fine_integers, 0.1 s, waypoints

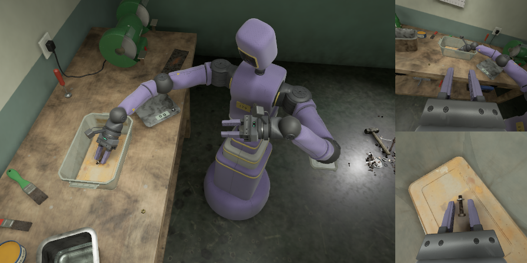R 579 -398 19, 75 -4 -65, -5 -100 0, 24. L 411 22 278, 36 -91 -20, -92 -39 10, 28. Camera 902 203 924, -54 -30 -79, -49 87 0
57941,-39834,1913,28368,-765,12955,2450,41052,2211,27835,16889,-10231,12856,2849

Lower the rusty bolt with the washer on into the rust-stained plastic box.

57807,-39893,5196,28384,-726,12805,2450,41060,2200,27839,16876,-10232,12854,2849
